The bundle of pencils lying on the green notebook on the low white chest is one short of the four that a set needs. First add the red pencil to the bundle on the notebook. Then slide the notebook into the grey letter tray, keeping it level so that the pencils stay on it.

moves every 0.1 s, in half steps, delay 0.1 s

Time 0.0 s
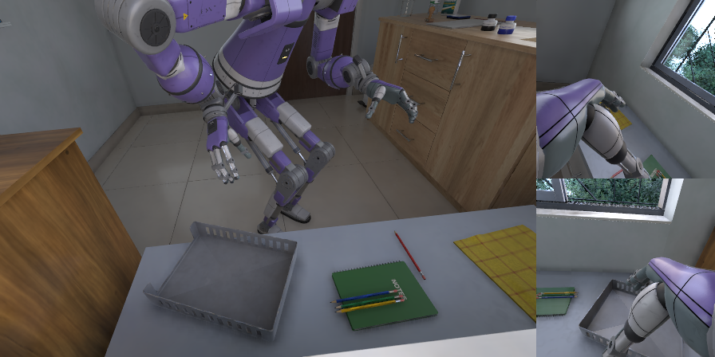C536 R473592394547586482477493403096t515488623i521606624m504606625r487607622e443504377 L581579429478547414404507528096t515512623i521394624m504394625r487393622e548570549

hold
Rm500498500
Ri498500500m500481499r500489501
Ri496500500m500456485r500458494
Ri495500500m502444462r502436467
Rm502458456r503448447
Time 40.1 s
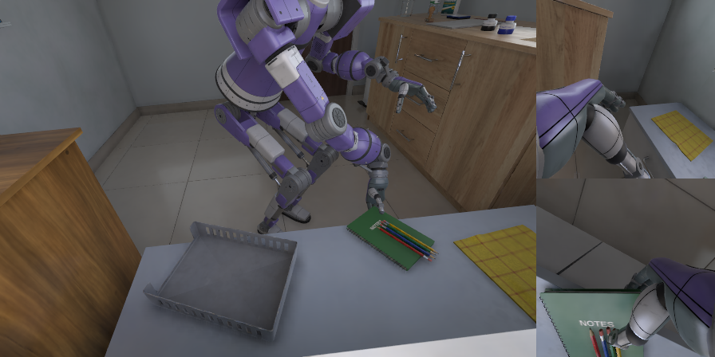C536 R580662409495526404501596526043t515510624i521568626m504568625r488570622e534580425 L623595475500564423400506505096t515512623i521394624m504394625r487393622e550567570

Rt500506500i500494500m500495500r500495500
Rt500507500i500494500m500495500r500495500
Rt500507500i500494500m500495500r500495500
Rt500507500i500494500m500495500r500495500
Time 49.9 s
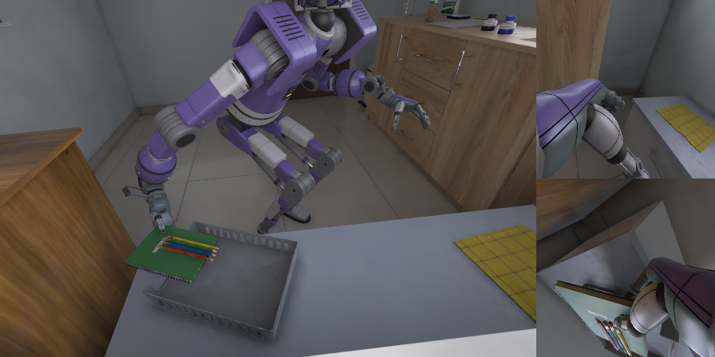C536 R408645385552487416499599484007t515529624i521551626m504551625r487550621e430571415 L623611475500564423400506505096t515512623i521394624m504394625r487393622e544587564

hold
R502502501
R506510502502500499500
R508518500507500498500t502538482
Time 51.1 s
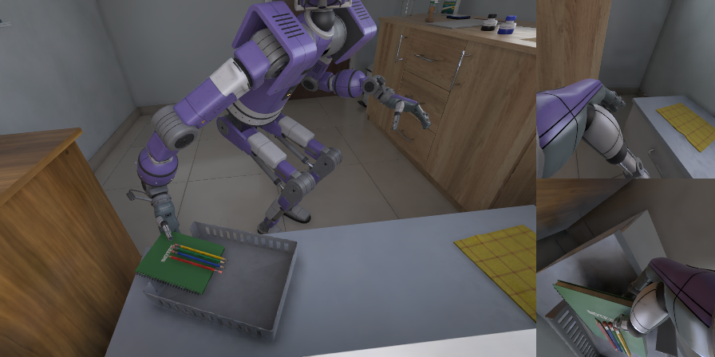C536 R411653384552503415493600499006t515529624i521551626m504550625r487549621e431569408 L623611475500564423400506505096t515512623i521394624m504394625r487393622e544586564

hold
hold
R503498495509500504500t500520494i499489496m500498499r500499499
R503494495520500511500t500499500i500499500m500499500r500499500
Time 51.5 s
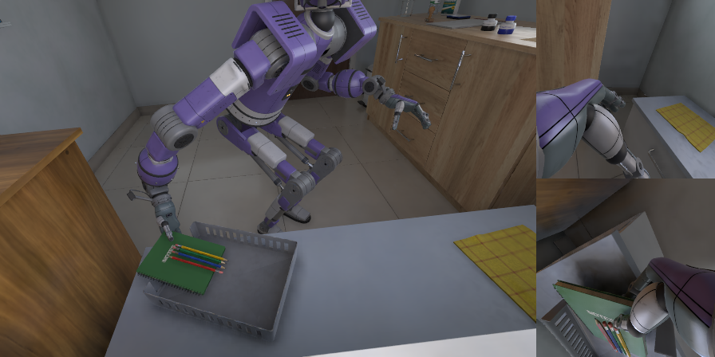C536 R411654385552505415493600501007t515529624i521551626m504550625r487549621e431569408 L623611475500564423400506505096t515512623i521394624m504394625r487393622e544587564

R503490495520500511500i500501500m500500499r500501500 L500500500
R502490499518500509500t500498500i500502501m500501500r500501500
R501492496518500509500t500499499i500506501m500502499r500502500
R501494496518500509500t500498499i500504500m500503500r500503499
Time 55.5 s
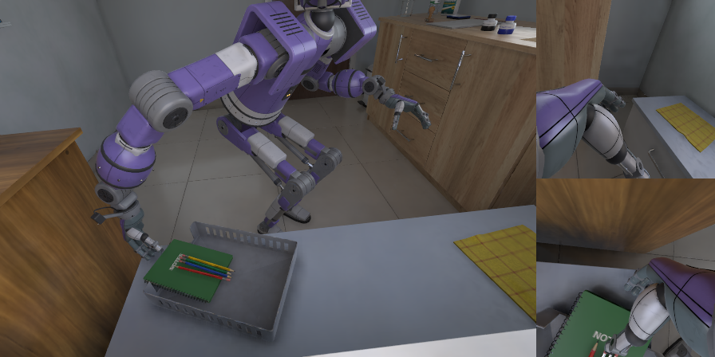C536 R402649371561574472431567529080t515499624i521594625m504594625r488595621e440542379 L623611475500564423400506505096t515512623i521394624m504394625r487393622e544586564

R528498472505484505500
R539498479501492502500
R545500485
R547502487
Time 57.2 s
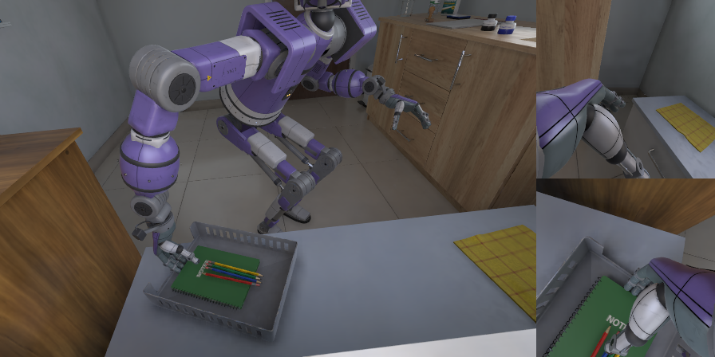C536 R429649360561577481427564523080t515499624i521594625m504595625r488595621e449529372 L623611475500564423400506505096t515512623i521394624m504394625r487393622e544586564

R487442519501504498500t500487498i500514498m500514499r500514499e513456497
R494428531499508498500t500489497i500511497m500512498r500512499
R511426546497512495500
R527428557498516493500
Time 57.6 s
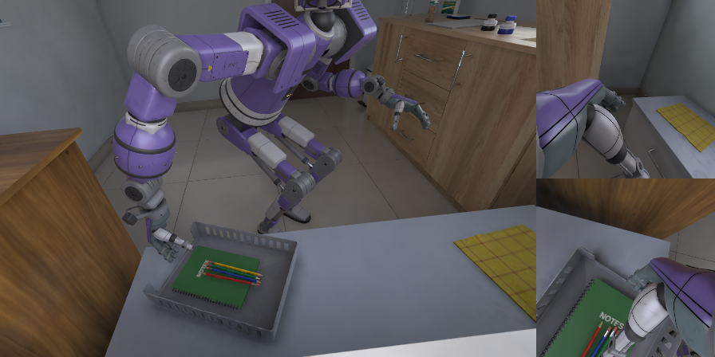C536 R427636365561576477428565525096t515487623i521607624m504608624r488609621e453517371 L623611475500564423400506505096t515512623i521394624m504394625r487393622e544587564

R534432559500518492500
R531440556500516494500
R526452544499512496500
R519464532499510496500
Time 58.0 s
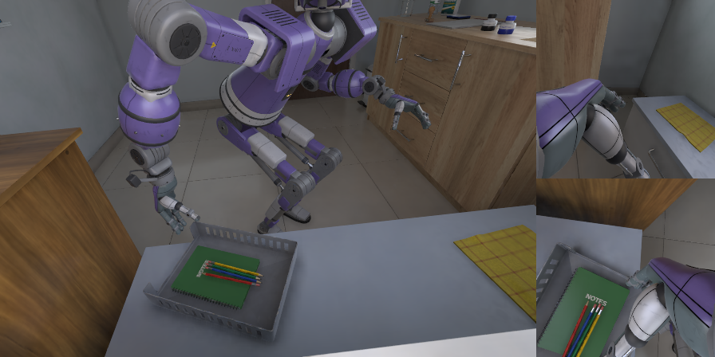C536 R434622377560573468435568533096t515485622i521605624m504609624r488610620e458505372 L623611475500564424400506505096t515512623i521394624m504394625r487393622e544587564

R510480517
hold
hold
hold
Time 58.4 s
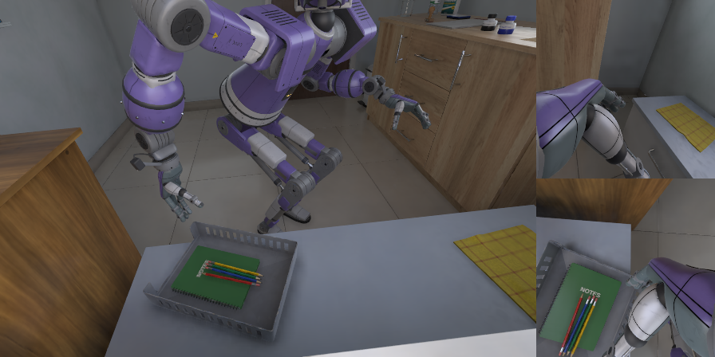C536 R436618380560572466437569535096t515485622i521605624m504609624r488610620e459503373 L623611475500564423400506505096t515512623i521394624m504394625r487393622e544587564

hold
hold
hold
hold
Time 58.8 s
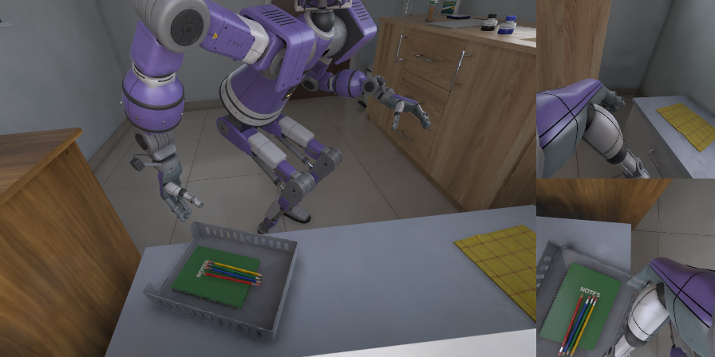C536 R436618380560572466437569535096t515485622i521605624m504609624r488610620e459503373 L623611475500564423400506505096t515512623i521394624m504394625r487393622e544587564

hold
hold
hold
hold
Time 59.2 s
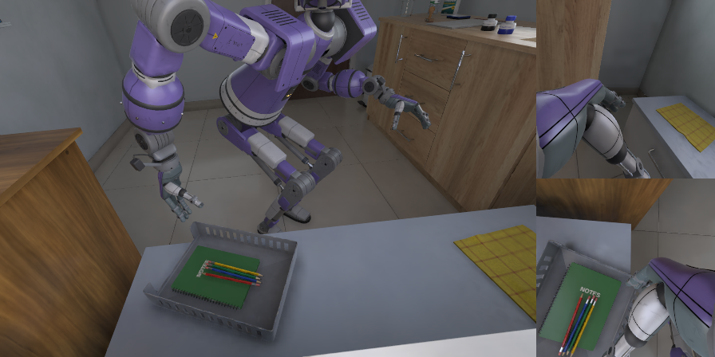C536 R436618380561572466437569535096t515485622i521605624m504609624r488610620e459503373 L623611475500564424400506505096t515512623i521394624m504394625r487393622e544587564

done
